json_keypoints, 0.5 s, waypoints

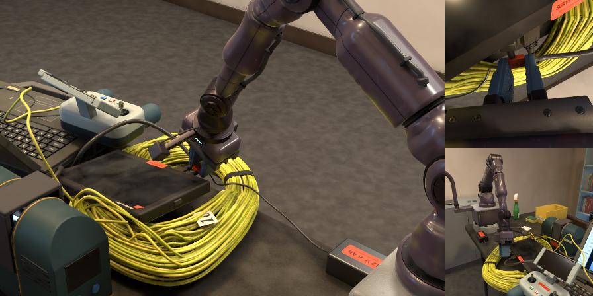R 499 -110 77, 37 -21 -91, 92 -4 38, 19. Camera -229 692 745, 56 -65 -51, -75 -66 2
{"arm": {"points": [455.0, -84.7, 185.7, 480.9, -109.4, 69.5, 516.9, -111.1, 84.5]}}

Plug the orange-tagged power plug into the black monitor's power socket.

{"arm": {"points": [456.6, -76.8, 186.8, 490.7, -100.7, 73.8, 509.2, -101.9, 81.4]}}
